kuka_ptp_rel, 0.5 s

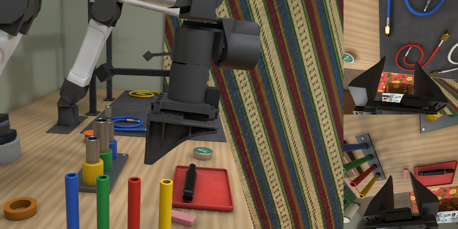R joints 13 27 71 86 90 13, 382 -215 122, -7 -2 -100, 0 100 -2, 45. L joints 1 23 78 78 91 -1, 396 296 114, 1 1 -100, 3 100 1, 75. Camera 439 -721 315, -5 97 -25, 100 6 4

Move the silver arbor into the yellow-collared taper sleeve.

R: PTP_REL {A1 13.27, A2 -10.07, A3 5.78, A4 -2.38, A5 1.29, A6 5.80}
R: GRIP(45.5)
